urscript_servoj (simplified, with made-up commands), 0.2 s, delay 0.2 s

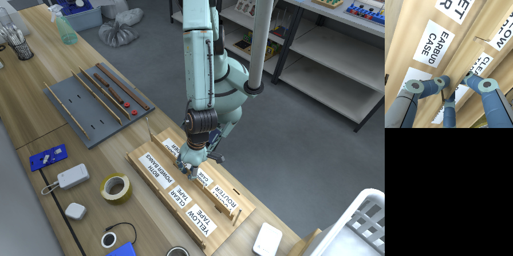R joints -43 26 113 -31 29 69, 352 315 71, 20 1 -98, 98 0 20, 10, tips 0 -6 145, 14 9 148, -14 9 147. Torso joints 199. Base. Camera 604 620 810, -41 -47 -78, -75 66 0
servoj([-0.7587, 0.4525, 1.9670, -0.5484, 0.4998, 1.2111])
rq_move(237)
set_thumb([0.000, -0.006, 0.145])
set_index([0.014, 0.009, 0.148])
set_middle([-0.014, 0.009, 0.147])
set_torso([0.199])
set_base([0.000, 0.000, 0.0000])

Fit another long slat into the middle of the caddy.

servoj([-0.7588, 0.4566, 1.9714, -0.5643, 0.4887, 1.2326])
rq_move(255)
set_thumb([0.000, 0.009, 0.136])
set_index([0.010, -0.003, 0.144])
set_middle([-0.009, -0.002, 0.143])
set_base([0.000, 0.000, 0.0001])
